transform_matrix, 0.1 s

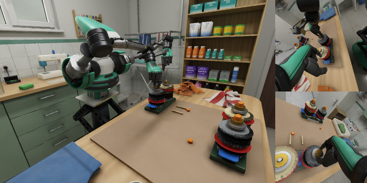R 464 0 171, 1 1 -100, 70 -72 0, 17, tips 12 25 124, 16 68 125, 6 45 63, -10 42 56, -22 41 51. L 431 221 228, 0 0 -100, -26 96 0, 28, tips 15 -17 124, 15 -76 125, 6 -44 74, -10 -41 66, -22 -39 60. Base. Camera 734 -709 413, -46 82 -35, 88 48 -3
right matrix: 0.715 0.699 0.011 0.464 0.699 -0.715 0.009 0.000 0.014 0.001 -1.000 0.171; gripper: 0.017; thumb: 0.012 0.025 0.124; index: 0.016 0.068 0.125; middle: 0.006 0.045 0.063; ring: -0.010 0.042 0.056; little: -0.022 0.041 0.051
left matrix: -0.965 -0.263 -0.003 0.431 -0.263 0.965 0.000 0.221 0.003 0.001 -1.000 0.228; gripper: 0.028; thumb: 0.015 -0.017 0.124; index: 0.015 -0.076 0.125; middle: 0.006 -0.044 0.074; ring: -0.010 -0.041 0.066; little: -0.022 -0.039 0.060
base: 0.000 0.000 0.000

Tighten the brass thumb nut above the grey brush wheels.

right matrix: 0.757 0.654 0.006 0.466 0.654 -0.757 0.001 0.000 0.005 0.004 -1.000 0.172; gripper: 0.015; thumb: 0.012 0.024 0.124; index: 0.016 0.069 0.125; middle: 0.006 0.044 0.063; ring: -0.010 0.041 0.056; little: -0.022 0.040 0.051
left matrix: -0.965 -0.264 -0.003 0.432 -0.264 0.965 -0.001 0.220 0.003 0.000 -1.000 0.228; middle: 0.006 -0.044 0.073; little: -0.021 -0.039 0.060
